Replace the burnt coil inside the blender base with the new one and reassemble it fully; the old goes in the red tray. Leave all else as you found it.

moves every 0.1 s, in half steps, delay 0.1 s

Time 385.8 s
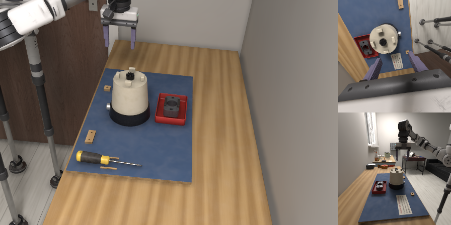C538 R471644512500600500400500505087e404608457

hold
hold
hold
hold
hold
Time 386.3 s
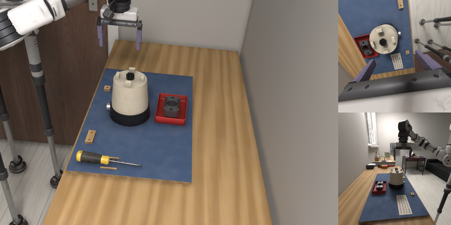C538 R471644512500600500400500505110e404608457

hold
hold
hold
hold
hold
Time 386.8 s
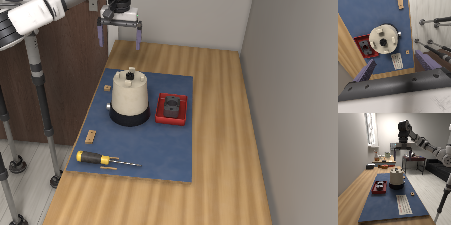C538 R471644512500600500400500505110e404608457

done
